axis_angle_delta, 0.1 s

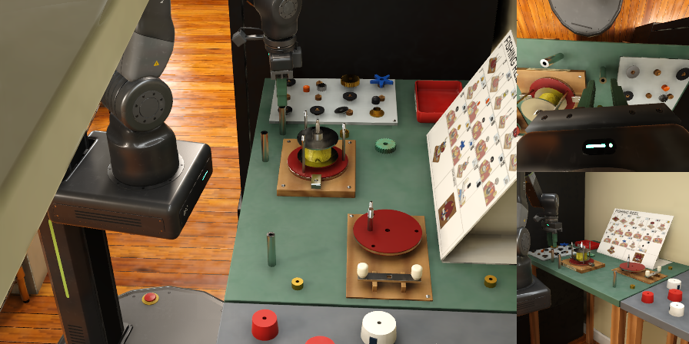R 317 196 90, 0 0 -100, -29 96 0, 28. Base. Camera 729 -1367 1041, -24 78 -58, 96 26 -4

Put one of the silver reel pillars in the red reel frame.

position: -0.1 0.0 -0.8; rotation: 0.57 0.50 -0.65 0.1
base: 0.0 0.0 0.0
